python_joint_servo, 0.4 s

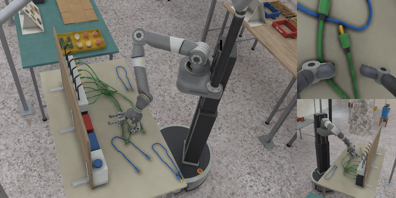R joints 13 85 43 123 43 -58 -21, 447 286 819, 37 28 -88, 93 -7 37, 39, tips 0 -30 156, 30 114 166, 0 32 160, -30 125 157. Torso joints 944. Base. Camera 231 1498 2454, 5 -68 -73, -98 -17 9
arm.servo_j([0.224, 1.479, 0.750, 2.148, 0.756, -1.018, -0.375])
arm.gripper.move(0.039)
arm.move_thumb(0.000, -0.030, 0.156)
arm.move_index(0.030, 0.114, 0.166)
arm.move_middle(0.000, 0.032, 0.160)
arm.move_ring(-0.030, 0.125, 0.157)
torso.move(0.944)
base.move(0.000, 0.000, 0.000)

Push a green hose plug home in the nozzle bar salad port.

arm.servo_j([0.234, 1.442, 0.763, 2.249, 0.774, -1.095, -0.312])
arm.gripper.move(0.050)
arm.move_thumb(0.000, -0.041, 0.160)
arm.move_index(0.030, 0.119, 0.162)
arm.move_ring(-0.030, 0.124, 0.157)
base.move(0.000, 0.000, 0.001)
